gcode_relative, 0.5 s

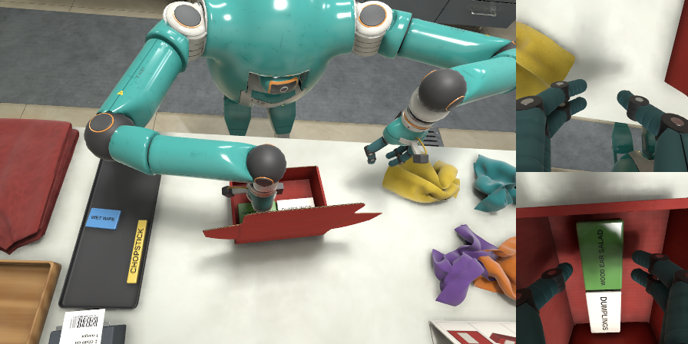R 490 -87 57, 1 1 -100, -100 0 -1, 66, tips 0 -42 146, 12 41 147, -12 41 147. L 416 226 136, 5 0 -100, -1 -100 0, 34, tips 0 26 145, 12 -25 146, -12 -25 147. Base. Camera 714 -162 742, -42 11 -90, 11 99 7

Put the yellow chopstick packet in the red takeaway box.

T1 G91 G1 X-16.7 Y-79.7 Z64.5 A0.0 B0.2 C-16.3 S67.3
